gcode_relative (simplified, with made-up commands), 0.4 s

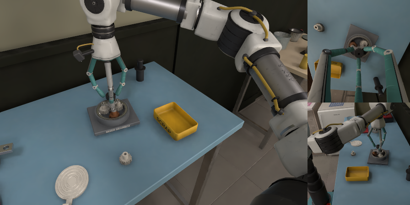R 590 -25 99, 0 0 -100, 97 -24 0, 38, tips 0 -24 199, 22 13 200, -23 13 200. Camera 56 133 521, 66 -40 -63, -49 -87 4

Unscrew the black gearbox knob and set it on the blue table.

G91 G1 X0.1 Y-0.2 Z0.3 A0.0 B0.1 C-47.7 S39.2
M100 (thumb) 0.0 -1.0 -0.2
